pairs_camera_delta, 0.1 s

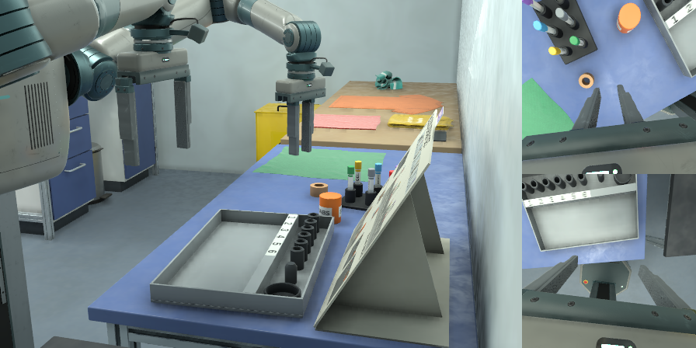R -174 -42 1058, 1 96 27, -49 24 -84, 128. L 93 -61 1473, 0 96 27, -69 20 -70, 36. Base. Camera 472, -1 -96 -27

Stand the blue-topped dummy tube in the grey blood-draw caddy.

R: position x=+0 y=+0 z=+0 rotation rx=+0.1 ry=+0.0 rz=-0.1 | L: position x=+69 y=+3 z=-4 rotation rx=-0.1 ry=+9.3 rz=+2.0 | base forward=+0 left=+0 turn_left=+0.0
